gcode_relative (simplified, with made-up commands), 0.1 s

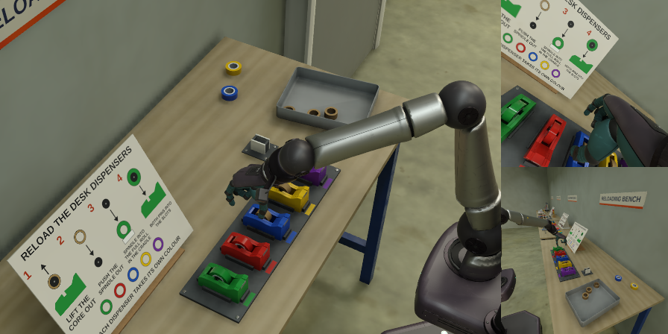R 558 231 141, 0 1 -100, 100 -1 0, 42, tips 14 8 124, 15 86 125, 7 44 74, -10 40 66, -22 39 59. Base. Camera -11 1215 1440, 35 -61 -72, -87 -50 0

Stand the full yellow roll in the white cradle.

G91 G1 X0.2 Y-0.4 Z0.0 A0.0 B0.0 C0.0 S42.6
M100 (base) 5.1 -23.7 0.0
